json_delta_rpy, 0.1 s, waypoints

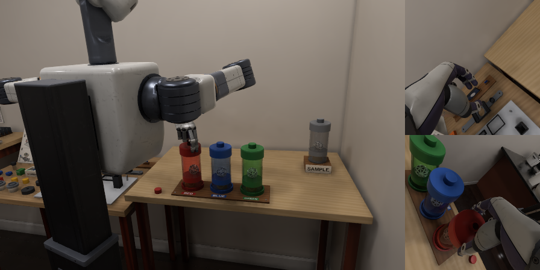R 408 -28 1013, 0 0 -100, -64 -77 0, 83, tips 15 -1 126, 24 98 127, 6 97 125, -10 40 64, -21 39 57. L 467 390 1093, 1 0 -100, -100 0 -1, 32, tips 15 -24 124, 24 -70 125, 6 -70 125, -10 -40 66, -22 -39 60. Base. Camera -494 -608 1391, 83 48 -30, 48 -87 -5

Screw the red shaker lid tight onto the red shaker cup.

{"right": {"position": {"x": 0.0, "y": -0.2, "z": -2.1}, "rotation": {"roll": -0.4, "pitch": 0.0, "yaw": -0.7}, "grip": 0.71, "thumb": {"thumb_x": 1.0, "thumb_y": 31.0, "thumb_z": 0.0}, "index": {"index_x": -1.0, "index_y": -14.0, "index_z": 2.0}, "middle": {"middle_x": 0.0, "middle_y": -20.0, "middle_z": -1.0}, "ring": {"ring_x": 0.0, "ring_y": 0.0, "ring_z": -3.0}, "little": {"little_x": 1.0, "little_y": 1.0, "little_z": -3.0}}, "left": {"position": {"x": 0.9, "y": -0.4, "z": 0.2}, "rotation": {"roll": 0.0, "pitch": 0.0, "yaw": -0.3}, "thumb": {"thumb_x": 0.2, "thumb_y": -0.4, "thumb_z": 0.0}, "index": {"index_x": 0.0, "index_y": -0.4, "index_z": -0.4}, "middle": {"middle_x": 0.0, "middle_y": -0.7, "middle_z": 0.0}, "ring": {"ring_x": -0.1, "ring_y": 0.0, "ring_z": -0.1}, "little": {"little_x": 0.3, "little_y": 0.1, "little_z": 0.0}}, "base": {"forward": 0.1, "left": -0.1, "turn_left": 0.0}}
